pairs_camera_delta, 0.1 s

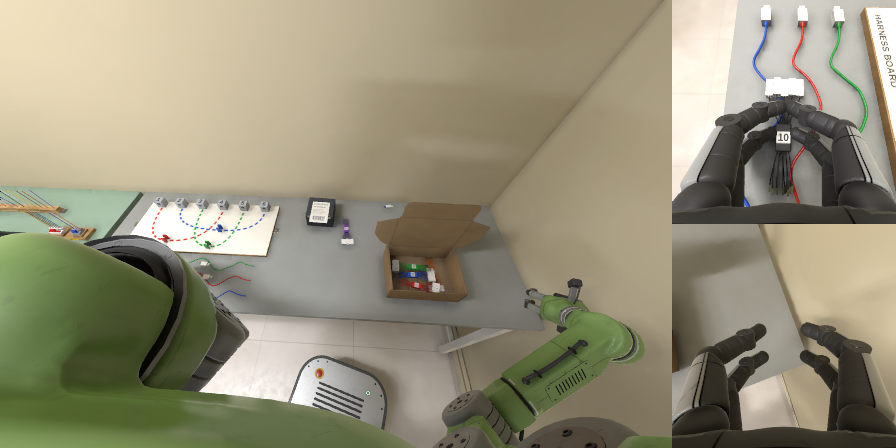R 625 226 670, 40 2 92, 91 15 -39, 37, tips 18 -27 146, 18 27 147, -18 27 147, -18 -27 146. L -714 212 837, -64 42 64, 8 -80 60, 0, tips 18 8 143, 18 -5 142, -18 -15 146, -18 15 146. Base. Head 19 53. Camera 823, 0 -60 -80

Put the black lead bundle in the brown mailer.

R: position x=+0 y=+0 z=+0 grip=-1 thumb thumb_x=+0 thumb_y=+0 thumb_z=+0 index index_x=+0 index_y=+0 index_z=+0 middle middle_x=+0 middle_y=+0 middle_z=+0 ring ring_x=+0 ring_y=+0 ring_z=+0 | L: position x=+2 y=-6 z=-7 rotation rx=-0.1 ry=+0.1 rz=+0.0 grip=+11 thumb thumb_x=+0 thumb_y=+5 thumb_z=+2 index index_x=+0 index_y=-6 index_z=+2 middle middle_x=+0 middle_y=+5 middle_z=-2 ring ring_x=+0 ring_y=-6 ring_z=-2 | base forward=+0 left=+0 turn_left=+0.0
